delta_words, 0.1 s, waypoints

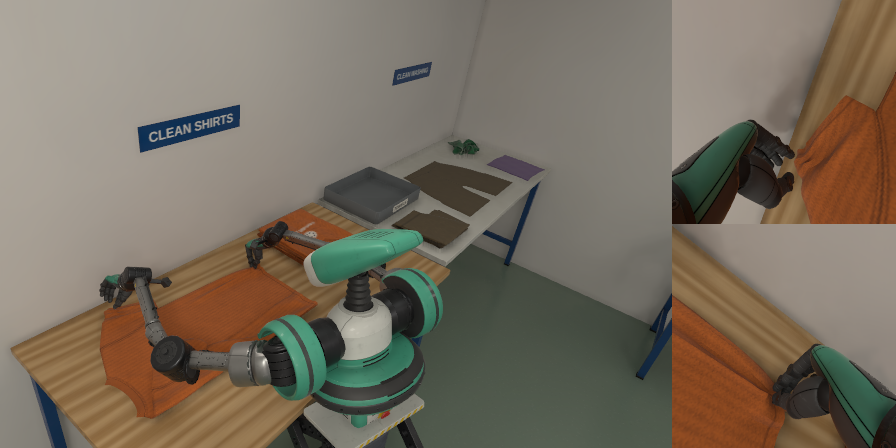R -193 1131 1529, -1 100 -1, -77 0 63, 0, tips 15 38 125, 22 51 126, 6 49 126, -12 47 122, -28 49 109. L -592 1100 1207, -38 91 -15, 46 5 -89, 18, tips 13 -33 121, 25 -65 129, 2 -65 127, -13 -65 122, -29 -68 110. Base. Camera 1964, 6 51 86, 99 -11 0

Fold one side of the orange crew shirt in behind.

R down 1 open 1t504534483i497479490m499491495r500500500l500500500 L left 3 away 3 tipaway 1 ccw 3 tipright 3 open 17t498513499i499496499m501492499r500492500l501493499 B500500500
